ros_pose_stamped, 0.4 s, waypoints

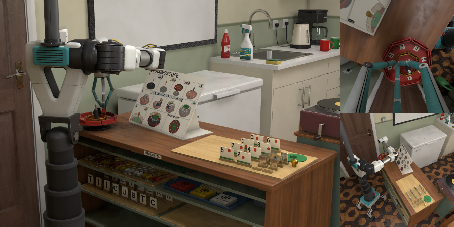R 605 52 924, 0 0 -100, -83 55 0, 0, tips 0 -9 199, 5 3 198, -4 3 199. Base. Camera -1827 -902 1543, 94 24 -25, 24 -97 0
pose: {position: {x: 0.6054, y: 0.0524, z: 0.9243}, orientation: {x: 0.472, y: -0.881, z: 0.000, w: 0.000}}
gripper: {position: 0.0003}
thumb: {thumb_x: 0.0000, thumb_y: -0.0092, thumb_z: 0.1987}
index: {index_x: 0.0048, index_y: 0.0032, index_z: 0.1981}
middle: {middle_x: -0.0038, middle_y: 0.0026, middle_z: 0.1987}
base: {forward: 0.0000, left: 0.0000, turn_left: 0.000}

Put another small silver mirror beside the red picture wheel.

pose: {position: {x: 0.6030, y: 0.0524, z: 0.9216}, orientation: {x: 0.484, y: -0.875, z: 0.007, w: -0.007}}
gripper: {position: 0.0012}
thumb: {thumb_x: 0.0000, thumb_y: 0.0016, thumb_z: 0.1954}
index: {index_x: -0.0077, index_y: -0.0042, index_z: 0.1926}
middle: {middle_x: 0.0084, middle_y: -0.0071, middle_z: 0.1927}
base: {forward: 0.0000, left: 0.0001, turn_left: 0.000}
